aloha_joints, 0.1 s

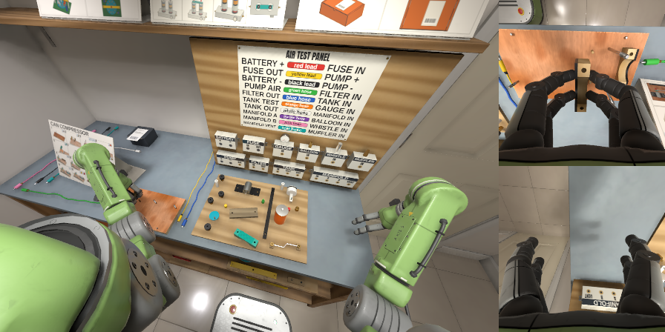R joints 25 -18 71 72 106 164 -14, 447 -368 150, 11 -5 -99, -8 99 -6, 126, tips 18 -74 147, 18 74 147, -18 74 147, -18 -74 147. L joints 54 14 51 45 56 -142 -89, 383 604 98, 0 -1 -100, 2 100 -1, 15, tips 18 15 146, 18 -16 146, -18 -16 146, -18 14 146. Torso joints 762. Base. Camera 110 19 747, 65 15 -74, 23 -97 0
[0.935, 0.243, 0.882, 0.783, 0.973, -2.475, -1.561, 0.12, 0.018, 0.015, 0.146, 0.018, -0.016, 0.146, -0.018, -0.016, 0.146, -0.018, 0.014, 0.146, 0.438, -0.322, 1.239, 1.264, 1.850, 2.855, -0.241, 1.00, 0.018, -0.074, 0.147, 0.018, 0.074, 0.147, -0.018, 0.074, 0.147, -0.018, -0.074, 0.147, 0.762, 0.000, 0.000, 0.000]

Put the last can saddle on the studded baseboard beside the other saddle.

[0.968, 0.286, 0.754, 0.815, 0.881, -2.357, -1.685, 0.00, 0.018, 0.004, 0.141, 0.018, 0.000, 0.139, -0.018, -0.002, 0.140, -0.018, -0.001, 0.140, 0.439, -0.321, 1.237, 1.263, 1.850, 2.854, -0.240, 1.00, 0.018, -0.074, 0.147, 0.018, 0.074, 0.147, -0.018, 0.074, 0.147, -0.018, -0.074, 0.147, 0.762, 0.000, 0.000, 0.000]
